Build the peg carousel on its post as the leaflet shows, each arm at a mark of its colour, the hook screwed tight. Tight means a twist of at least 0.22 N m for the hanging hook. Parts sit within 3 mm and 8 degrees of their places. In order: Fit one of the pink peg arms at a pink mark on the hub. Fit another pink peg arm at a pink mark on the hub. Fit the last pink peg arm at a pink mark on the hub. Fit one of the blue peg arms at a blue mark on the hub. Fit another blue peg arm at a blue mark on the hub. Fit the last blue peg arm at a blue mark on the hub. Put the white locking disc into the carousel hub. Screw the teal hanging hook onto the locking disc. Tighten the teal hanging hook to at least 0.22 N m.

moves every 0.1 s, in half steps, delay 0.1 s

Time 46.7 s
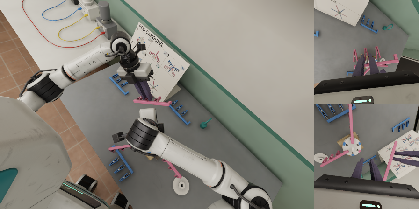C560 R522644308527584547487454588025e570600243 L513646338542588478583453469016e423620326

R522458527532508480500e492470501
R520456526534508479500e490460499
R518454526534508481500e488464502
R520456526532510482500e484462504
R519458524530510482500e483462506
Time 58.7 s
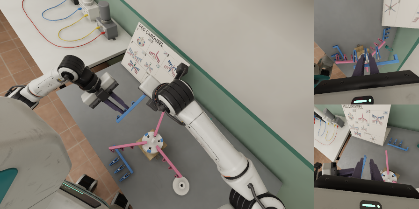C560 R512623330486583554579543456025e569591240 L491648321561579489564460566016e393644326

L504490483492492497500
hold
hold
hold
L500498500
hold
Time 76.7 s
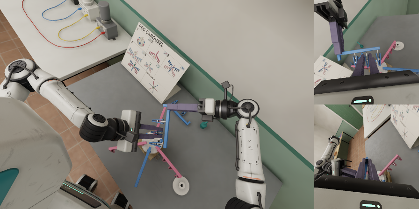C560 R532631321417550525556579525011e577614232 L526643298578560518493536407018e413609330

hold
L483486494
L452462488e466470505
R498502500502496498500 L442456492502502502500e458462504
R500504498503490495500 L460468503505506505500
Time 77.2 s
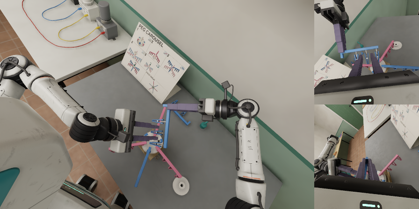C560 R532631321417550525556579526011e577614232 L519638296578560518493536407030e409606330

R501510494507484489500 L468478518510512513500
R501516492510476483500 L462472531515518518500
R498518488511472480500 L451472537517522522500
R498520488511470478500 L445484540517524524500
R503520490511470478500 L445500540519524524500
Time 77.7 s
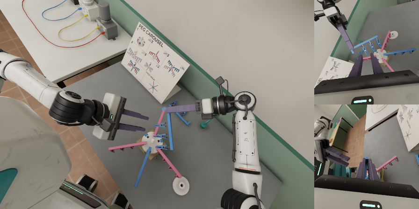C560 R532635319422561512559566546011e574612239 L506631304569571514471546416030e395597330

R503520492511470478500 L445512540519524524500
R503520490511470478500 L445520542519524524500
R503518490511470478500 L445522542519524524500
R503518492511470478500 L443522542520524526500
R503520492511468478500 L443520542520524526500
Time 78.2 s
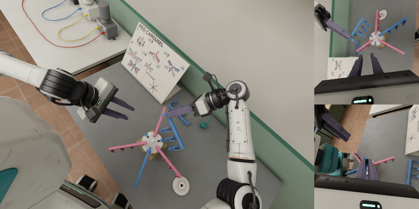C560 R533640316433574500555550567011e571609244 L493635314558581514446550433030e385597330

R503520492511468480500 L445520542519524524500
R505518491511470480500 L447520542519522524500e473492494
R505518491513470478500 L455516536517518520500
R503520492513470478500 L467510525512514515500
R500522488511470478500 L480508515507508509500
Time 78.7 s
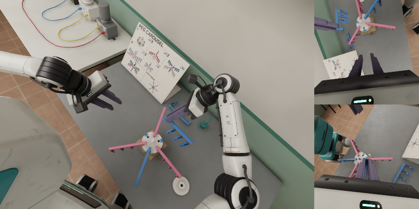C560 R534646314453588491539529587011e569607247 L478640325543588518423546456030e377596328

R500528482511470478500
R499532478511470480500
R497534476511470480500
R495534476511470478500
R493536475511470478500
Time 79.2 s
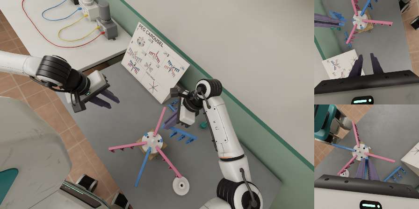C560 R534653309472596491518515597011e570607245 L477640326542589519422546457030e377596328

R495536475511470480500
R495534475511470480500
R495534476511472480500
R495538478509472481500
R496538484508476485500
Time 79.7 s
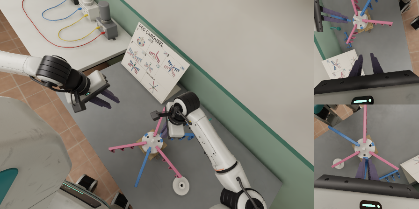C560 R532663302493600497492502600011e573609240 L477640326542589519422546457030e377596328

R497534490505486489500
R499524494503494495500
hold
hold
hold
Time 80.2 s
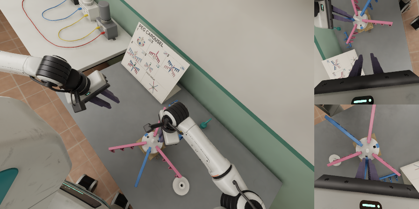C560 R531670300500600501483499598011e574611239 L477640326542589519422546457030e377596328

hold
hold
R500500500
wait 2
R498500498500500498500
R498500498502500498500
R497500496504498497500
R497500496503500495500
R498504498
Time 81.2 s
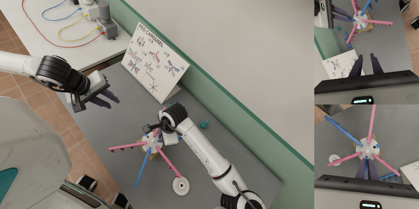C560 R531670300501600502482498598011e574611238 L477640326542589519422546457030e377596328

R498506498
R498510498
R500510500
R500510502
R500508500
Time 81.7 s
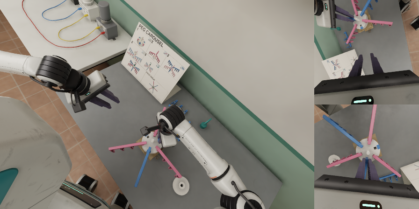C560 R531672299503600503483498598011e574612238 L477640326542589519422546457030e377596328

R500504500
hold
hold
hold
R500504500e500496500
R500508500e500498500
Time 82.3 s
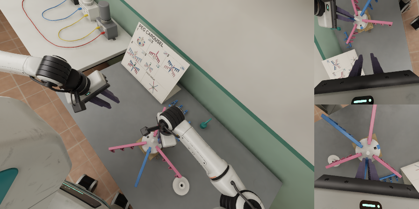C560 R531673299503600502483498598011e574612238 L477640326542589519422546457030e377596328

R500512500e500502500
R500512500500498500510e500506500
R500508500500498500508e500504500
R500506500e500502498
Re500500500
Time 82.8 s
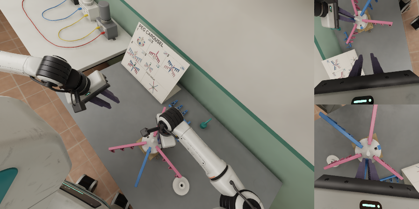C560 R531676299503600502482498598017e574613238 L477640326542589519422546457030e377596328

hold
hold
hold
hold
R500498500
R500488500
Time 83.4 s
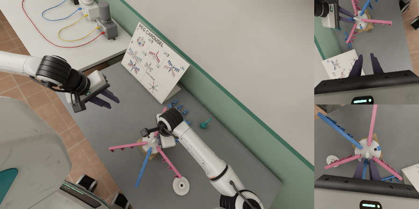C560 R531676299503600502482498598019e574613238 L477640326542589519422546457030e377596328

R502476502500502500500
R507466507502508502500
R516462516503514506513
R534470530503522510500
R546484540504530512500
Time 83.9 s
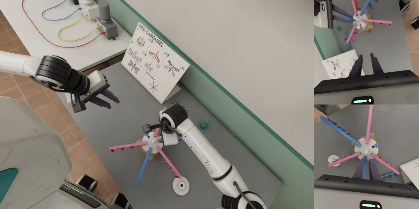C560 R532669301501600504487497599019e574610238 L477640326542589519422546457030e377596328

R551500548504536514500
R551512550504536514500
R551528550504536514500
R551538550506536513500
R553544549506536511500
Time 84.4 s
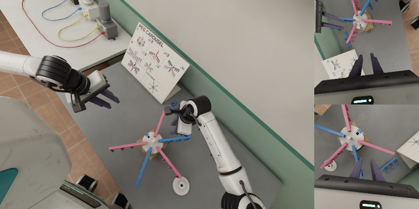C560 R547671315489599508523494597032e575614237 L477640326542589519422546457030e377596328

R553544549506536511500
R553546549506536513500
R553546549506536513500
R553544551506536511500
R551544552506536511500
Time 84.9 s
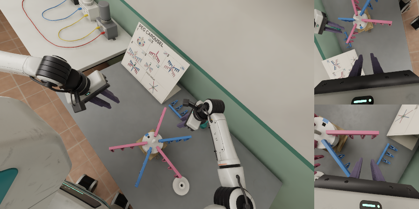C560 R562683328481597517555496583032e572621242 L477640326542589519422546457030e377596328

R549546550506534511500
R547546546506532511500
R533540532505524507500
R519532518503514504500
R507516509
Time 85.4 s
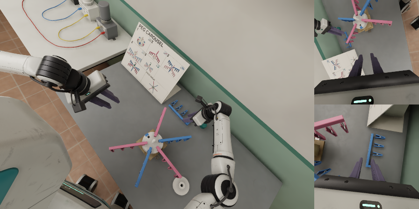C560 R573694338477594526575500566032e567626249 L477640326542589519422546457030e377596328

hold
R500500502
hold
hold
hold
R497512505
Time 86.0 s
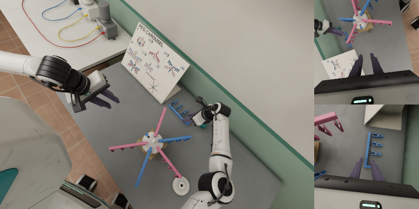C560 R574696339477594527576500565032e566626250 L477640326542589519422546457030e377596328

R493526509502500500500
R489540512
R488544514
R489536512
R495522507500500498500
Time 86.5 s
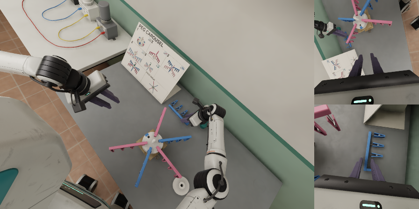C560 R571704342477593527576500565032e562631254 L477640326542589519422546457030e377596328

hold
R500502500
hold
R500500500500500500468
hold
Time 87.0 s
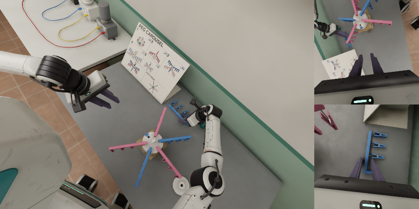C560 R571706343478594527576499565032e561631254 L477640326542589519422546457030e377596328

hold
hold
hold
hold
R500498500
R500488500
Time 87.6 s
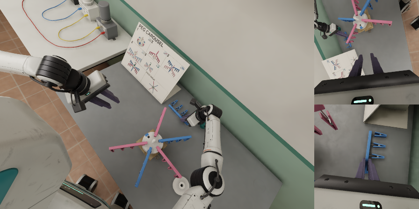C560 R571706343478594527576499565011e561631254 L477640326542589519422546457030e377596328

R500474500
R498448500
R496422501500500502500
R494402499498500502500
R494392497
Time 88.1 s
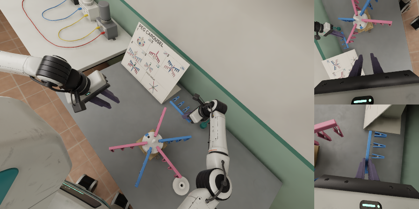C560 R571690343477593527576500564011e565624252 L477640326542589519422546457030e377596328

R492390499498500502500
R490392499497500505500
R480400499495500507500
R466412499493502509500
R437440496488504516500
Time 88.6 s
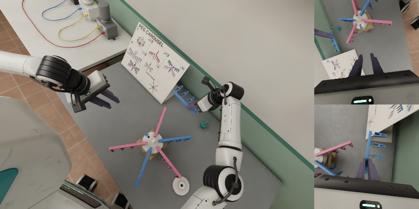C560 R567664342474593525577504564011e564613254 L477640326542589519422546457030e377596328

R410466494483506524500
R394484494480506529500
R386490493478506531500
R382490494478508531500
R384490494478508531500
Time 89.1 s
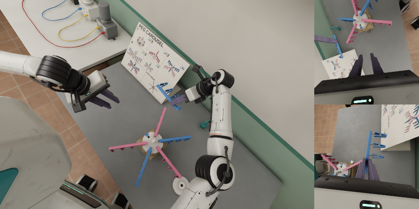C560 R537656341451587510575536555011e557611261 L477640326542589519422546457030e377596328

R384490494478506531500
R384490496478506531500
R384486496478508531500
R384486494478508533500e480522517
R386486495478508533500e480528513
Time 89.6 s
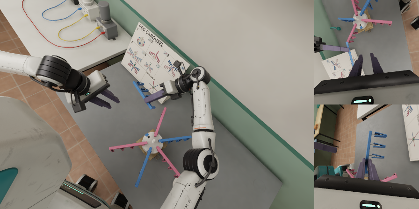C560 R506653339428569497563567539011e550617267 L477640326542589519422546457030e377596328

R387486497478508531500e476534513
R391486497478506531500e474534514
R399482498480506529500e477530507
R423484498485506522500e483526506
R451486499492504513500e490520501
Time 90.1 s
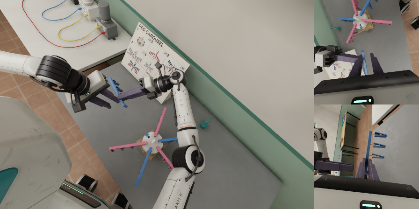C560 R479649339413549491546586522011e545624270 L477640326542589519422546457030e377596328

R478492499497502506500e496510501 L500500500
hold
hold
hold
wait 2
L505516507
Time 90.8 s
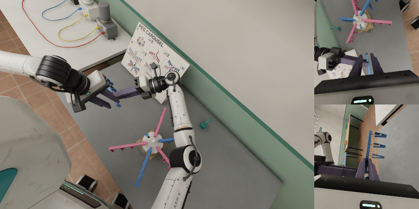C560 R475648339411544491542589519011e543626270 L477640326542589519422546457030e377596328

L508532517
L509534519
L506526517
L503516510
hold
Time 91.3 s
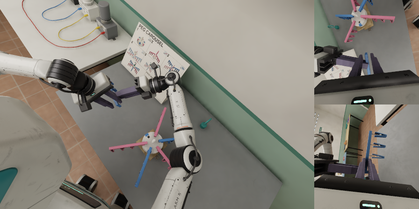C560 R475648339411545491542589519011e543626270 L479648330542589518422545457030e378600329

hold
L500500500502500500470
hold
hold
hold
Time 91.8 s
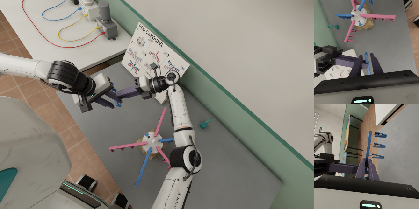C560 R475648339411545491542589519011e543626270 L479648330542589519422546457030e378600329

hold
hold
hold
hold
R500500500500500500515
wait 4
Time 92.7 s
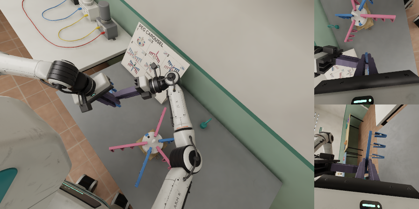C560 R475648339411544491542589519026e543626270 L479648330542589519422546457011e378600329

hold
R520490501
R553472507
R563464504
R541466490501498496500
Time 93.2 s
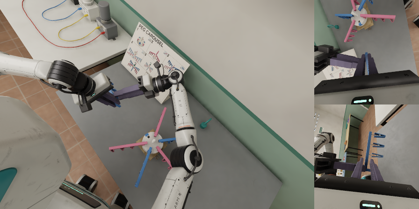C560 R482644339411544491542589519026e544622271 L479648330542589519422546457011e378600329

R530470470505492489500
R540472450508488485500
R557488432511486478500
R568508420513482474500
R573520413514480472500
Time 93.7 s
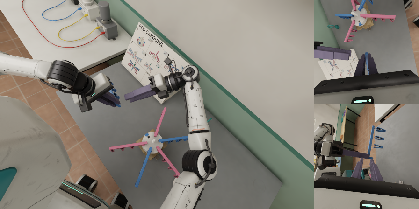C560 R495638327419557488552580529026e557618261 L479648330542589519422546457011e378600329

R575526413514478472500
R577528413514478472500 L507502495498500502500
R577528413514478472500 L518510487497498506500
R577526413514478472500 L537520475493494511500
R577526413514480472500e544484423 L555528460490490517500
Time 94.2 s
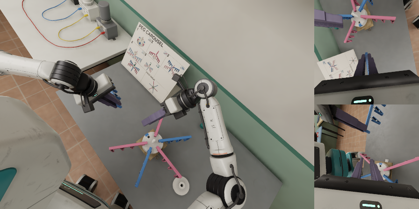C560 R515645303440579484564558551026e572616243 L482649328539590518421543455011e385599330

R579526415514480472500e543474413 L568534450489488520500
R579524415512478472500e533476415 L576538447489488522500
R577524415512478472500 L575538445489488522500
R577524417514480470500 L575540445487488522500
R579522417514480470500 L572538448489488520500
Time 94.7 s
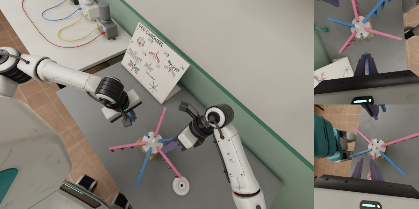C560 R534651282464592487565535568026e580612223 L499658316520597511420523444011e413597328

R577522417514480472500 L566540453490488517500
R576522419512480472500 L553538462492492513500
R574520421512480472500 L533532477495496509500
R562516435511484476500 L515522492498498502500
R542510454508490485500
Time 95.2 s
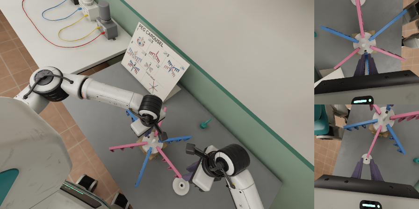C560 R555657260492600497557507582026e581612193 L514668305503600503423504436011e438602318

R525506472503494492500
hold
L500500500
hold
R500500500
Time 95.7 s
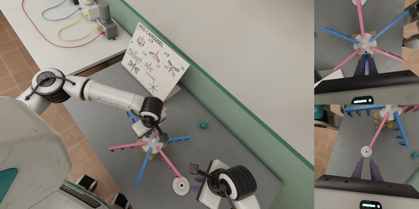C560 R561659253500600500552500585026e579612183 L515669305504600503424505436011e439603317

hold
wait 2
L502500500501500504500
L504500499501500506500
L506500497503500506500
L504500499503500506500
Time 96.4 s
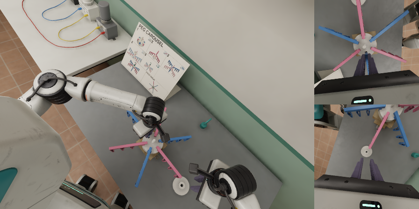C560 R561659253500600500553500585026e579612183 L515669305501600503423503436011e441603316

L502502500501500506500
L502504500501500506500
L502508500
L500512500
L500512500
